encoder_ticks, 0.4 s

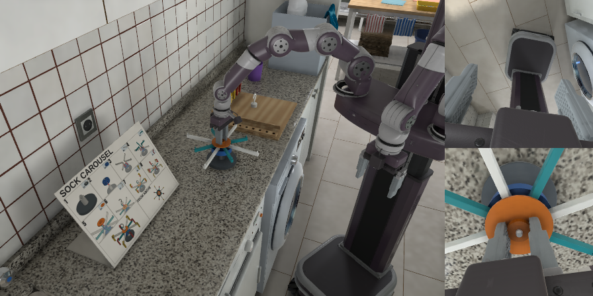R joints 35 55 24 61 1 39 37, 467 -470 114, 1 0 -100, -95 -31 -1, 25. L joints -6 14 17 117 0 32 6, 383 156 280, 0 0 -100, 0 -100 0, 94. Torso joints 919. Base. Camera 1200 506 971, -48 -64 -59, -80 60 0
2444,2679,2326,2739,2054,2490,2464,25,1983,2204,2247,3375,2048,2414,2113,94,919,0,0,2048

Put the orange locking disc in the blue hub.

2444,2681,2325,2738,2054,2493,2464,42,1983,2204,2246,3375,2048,2414,2113,94,919,0,0,2048
